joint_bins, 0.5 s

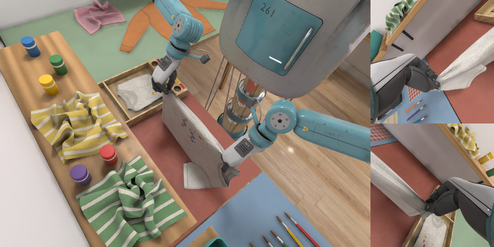R joints 33 44 -63 125 19 -89 75, 366 -175 242, -13 2 -99, 98 -13 -13, 0, tips 15 36 125, 22 49 125, 5 50 125. L joints 64 43 -94 115 33 -68 76, 409 148 241, -13 2 -99, -98 14 13, 1, tips 16 -35 125, 22 -51 126, 4 -51 125. Torso joints 491. Base. Camera 732 179 866, -44 -29 -85, -69 71 11

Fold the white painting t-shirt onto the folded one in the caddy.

136 130 139 155 150 96 131 0 128 128 128 128 128 128 128 128 128 145 137 132 155 152 107 129 0 128 128 128 128 128 128 128 128 128 128 128 128 128
